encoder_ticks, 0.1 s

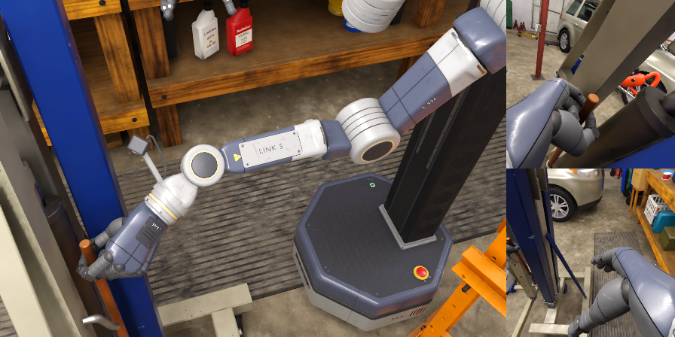R joints -56 80 75 114 -36 -97 -16, 513 -78 1151, 12 63 -76, 97 -25 -5, 96, tips 15 -12 123, 21 106 124, 4 106 125, -13 107 122, -28 104 102. L joints -5 45 11 47 -61 -32 118, 794 292 994, 85 -14 -51, -27 -95 -19, 0, tips 19 -44 106, 19 -53 108, 6 -46 62, -10 -43 56, -22 -42 51. Torso joints 646. Camera 638 697 1658, -18 -60 -78, -96 28 0
1415,2964,2902,3350,1636,940,1865,96,15,-12,123,21,106,124,4,106,125,-13,107,122,-28,104,102,1988,2563,2172,2580,1350,1688,3390,0,19,-44,106,19,-53,108,6,-46,62,-10,-43,56,-22,-42,51,646

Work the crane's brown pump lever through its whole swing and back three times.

1412,2964,2900,3357,1635,937,1864,96,15,-12,123,21,106,124,4,106,125,-13,107,122,-28,104,102,1996,2467,2178,2706,1438,1753,3305,0,21,-59,94,22,-38,96,6,-45,63,-11,-43,56,-22,-42,51,646
